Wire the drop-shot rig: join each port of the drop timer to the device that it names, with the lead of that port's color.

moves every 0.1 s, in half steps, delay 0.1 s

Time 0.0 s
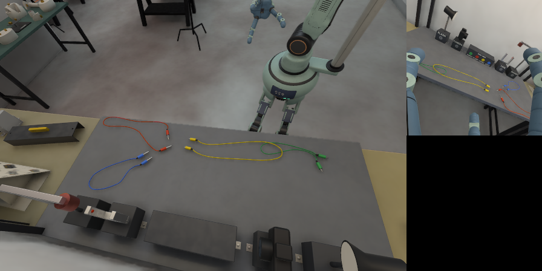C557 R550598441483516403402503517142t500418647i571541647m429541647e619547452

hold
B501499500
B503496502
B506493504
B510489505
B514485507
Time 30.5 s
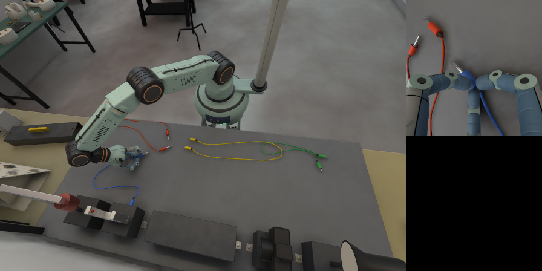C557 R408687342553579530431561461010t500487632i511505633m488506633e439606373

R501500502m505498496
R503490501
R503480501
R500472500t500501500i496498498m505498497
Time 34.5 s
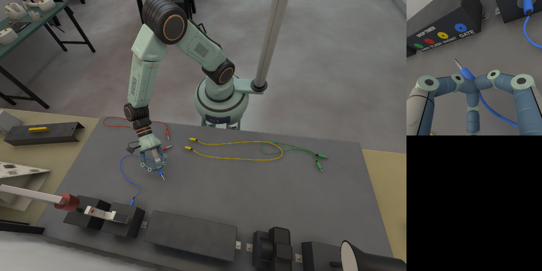C557 R441670318527559424451577541001t500495630i510503633m490503634e468562391

R530506472506534493500
R529506470506534493500
R530508468507534491500
R533510464508534488500
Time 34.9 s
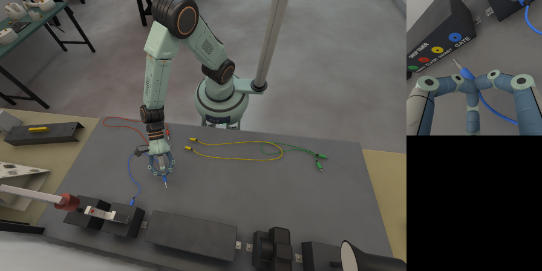C557 R446672312510561422468577556000t500495630i510503633m490503634e476559390

R531510461508534488500
R528512458508534488500
R524514455508532488500
R519516457506528489500
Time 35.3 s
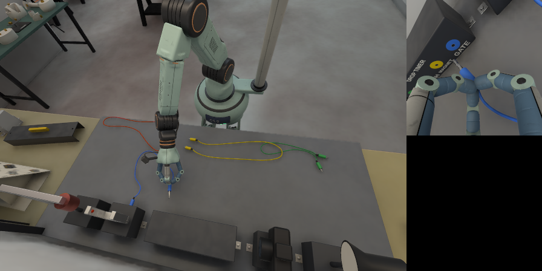C557 R453674304496566425491574566000t500495630i510503633m491503634e483558387

R513516460504524490500
R506514467502518490500
R501510476503512492500
R499504487
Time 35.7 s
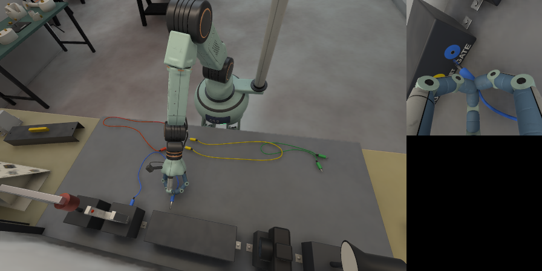C557 R456678296488570429509572569000t500495630i510503633m491503634e486561382

R500500496500502500500
R500500500
hold
hold
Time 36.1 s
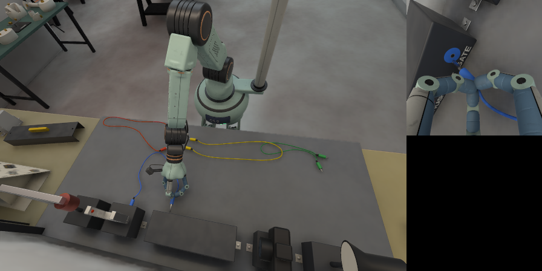C557 R456679294487570430512571569000t500495630i510503633m491503634e486561381

hold
hold
R499498498500504500500
R498498494502512499500
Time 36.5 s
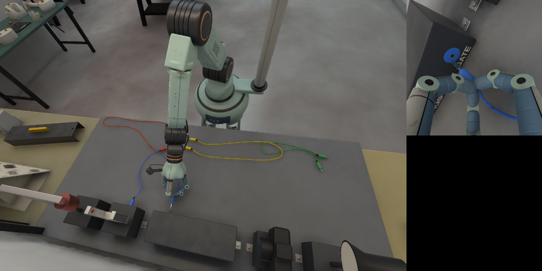C557 R456679294487570430512571569000t500495630i510502633m491503634e486561381

R497500493502512499500
R498500490
R498500490
R497500488
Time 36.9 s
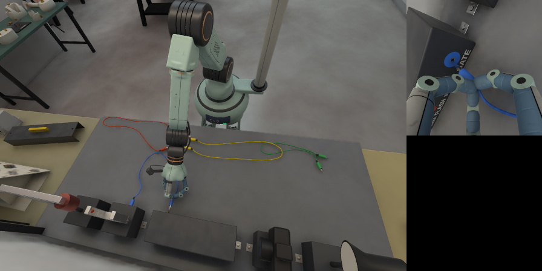C557 R455679292483571432517570569000t500495630i510502633m491503634e487562380

R497500488
R497500488
R498500490
R500500489
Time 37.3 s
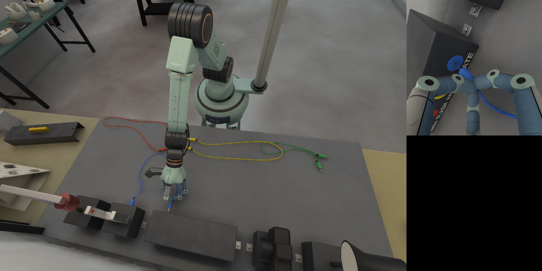C557 R454679290483571432517570569000t500495630i510502633m491503634e486563379

R499500487
R497500488
R497500488
R496500486
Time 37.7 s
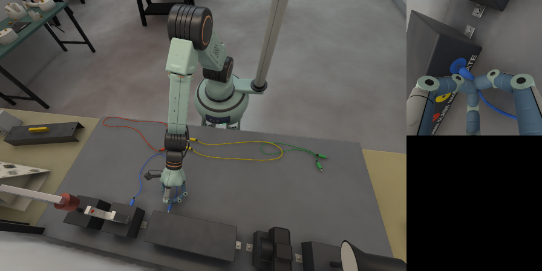C557 R454679288483571432517570569000t500496630i510502633m491503634e486563378

R497498484500500500500
R497500482
R497500484
R498500486
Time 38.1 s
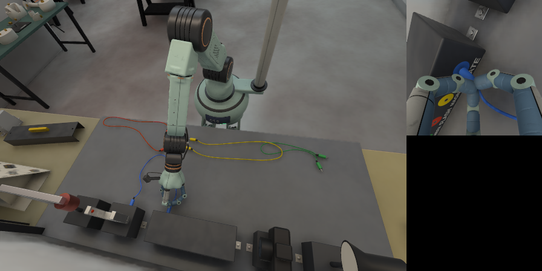C557 R454679286483571432517570569000t500496630i510502633m491503634e486564377

R497500484i475489478
R496500480t500513490
R497502477
R495502474m524486477
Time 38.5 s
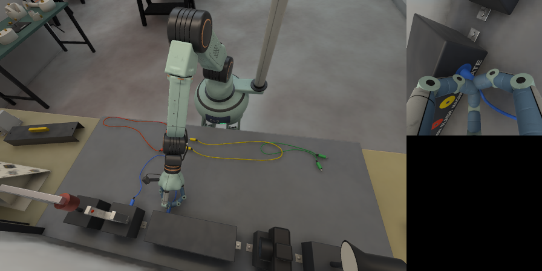C557 R453678285483572432517570570000t500497630i510501632m491506633e486565376

R493502473i476491481
R492504471
R489506468i477490482m522484479
R491512473t500511491m518485483
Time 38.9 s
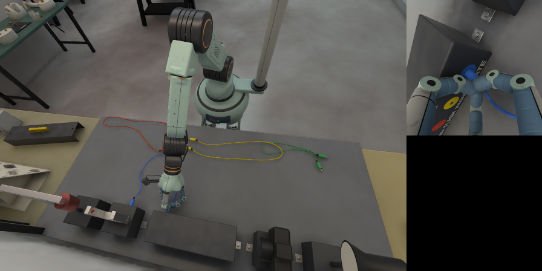C557 R454677282483571432517570569000t500498629i509501630m496507630e486565376

R489512470
hold
hold
R497506493500500500500
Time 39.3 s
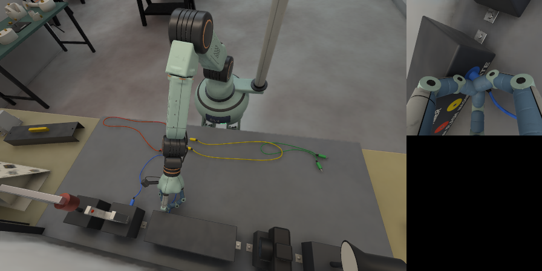C557 R454677281483572432517570570000t500498629i509501630m497508629e486565375

hold
Rt500511490i478492481m516486482
Rt500510490
Ri479493481m516487482
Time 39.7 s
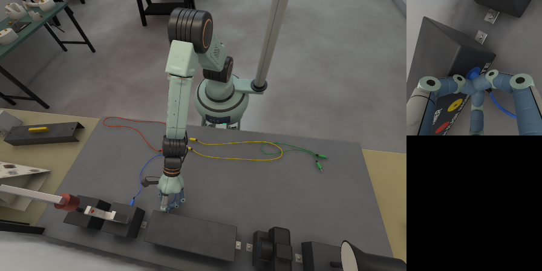C557 R454676281483572432517570569000t500497630i509501631m497507630e486565376

Rt500509490i480493482m516489483
R498506494502500499500t500504493i485496487m511493487
R498504494t500490501i500505497m497501497
R497502497t500479504i513512503m484509503
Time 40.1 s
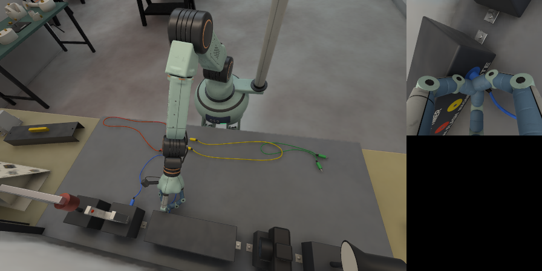C557 R454677281483572432518570569000t500496629i509500630m497506629e486565376

Rt500477506i515514504m482511505
R499498494t500476508i511511504m485507505
Rt500477508i505505502m493502502
Rt500478508m497498500
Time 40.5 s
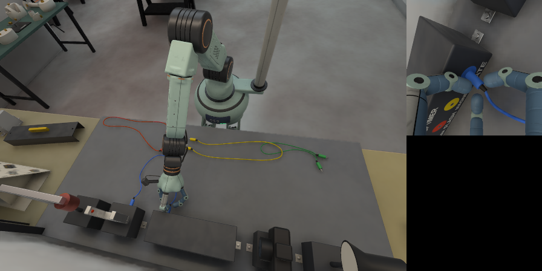C557 R453677283483572432517570570025t500487627i522513632m482515632e486565376

Rt500478509i499499500
Rt500477509m500498500
R500490489t500476509
R503482497t500475509i499499500
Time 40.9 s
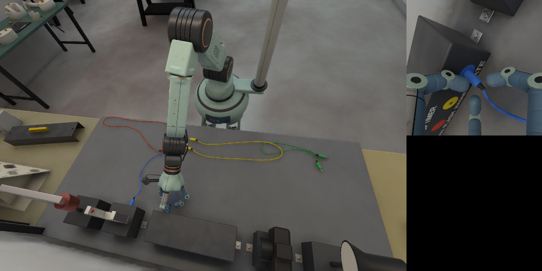C557 R453677284483572432517570569029t500484628i522514633m479513633e486565376

R506470508t500476509i499499500
R510468524t500487505i499499500
R512462534504508494500t500499501i499499500m501499500
R515460539503518488500t500513497i499499500
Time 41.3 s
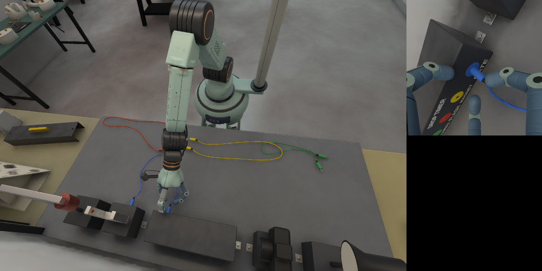C557 R454671286483571432517570569043t500460638i521513633m479513633e488560381

R518466542506526484500t500515496
R521476543507530482500t500512496
R520486542506530484500
R517492541508530483500
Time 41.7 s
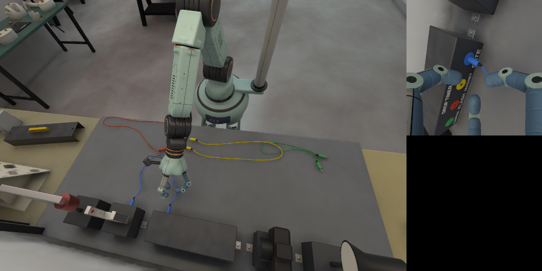C557 R457664295479576438537565567032t500474634i520512633m480512633e493554391

R518496538508530483500
R519498540508530483500
R517500541509532485500
R517502541507534486500
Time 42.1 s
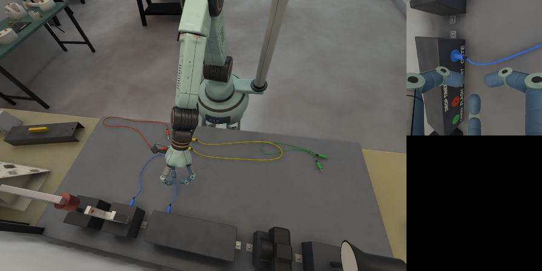C557 R461662304476582447559556559030t500477633i520512633m480512633e496551398

R518502538508534488500
R516502539509534490500
R516504537507534491500
R516506537508534492500
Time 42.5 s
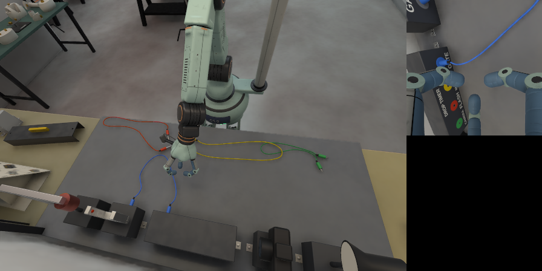C557 R465663314471587459577546544030t500477633i520512633m480512633e499549402

R517506534507534495500
R516508537507536497500
R516510537507536497500
R516510539506536499500
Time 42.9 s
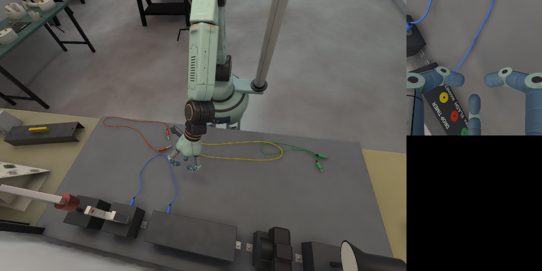C557 R468664322466590472588541524030t500477633i520512633m480512633e500549403

R516512539508536503500
R516514539508536503500
R515518539507534506500
R514520544508534509500
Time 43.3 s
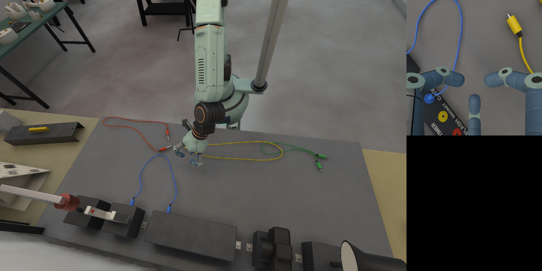C557 R471666331459590487591542502030t500477633i520512633m480512633e501549402

R514524544510534513500
R513528542511532515500
R509532537511526515500
R506532530511522515500
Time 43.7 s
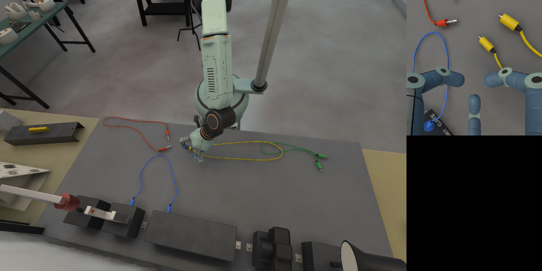C557 R474671341449586504584551483030t500477633i520512633m480512633e502551396

R500530522510518513500
R498524510508512509500
R498516505504506505500
hold
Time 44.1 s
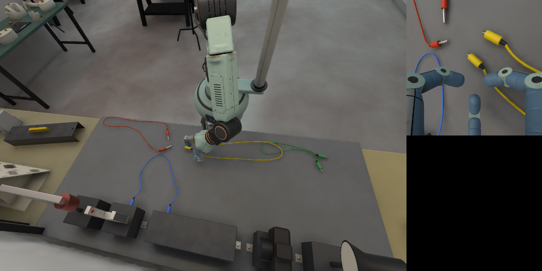C557 R474677347442580518576560476030t500477633i520512633m480512633e504556386

hold
R496502502
R484512504
R473520509t500504500i496497500m504497500
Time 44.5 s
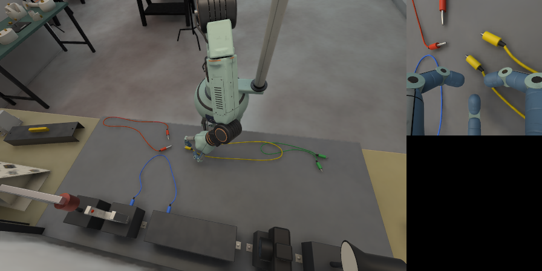C557 R474679347442579518575561475030t500477633i520512633m480512633e504557385

R476524510
R483526507t500504500i496497500m504497500
R493522503t500504500i495497500m505497500
R496516502t500504500i495498500m505498500
